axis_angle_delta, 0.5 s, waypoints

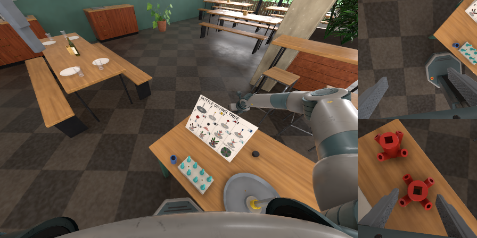R 757 -471 97, 41 -2 -91, -5 -100 0, 80. L 447 357 724, 0 0 -100, 0 -100 0, 128. Base. Camera 132 -6 822, 64 -5 -77, -7 -100 0

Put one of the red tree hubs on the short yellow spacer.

right position: 2.2 -0.2 -4.8; rotation: 0.06 0.03 -1.00 0.5
left position: 0.1 0.0 0.0
base: 0.0 0.0 0.0
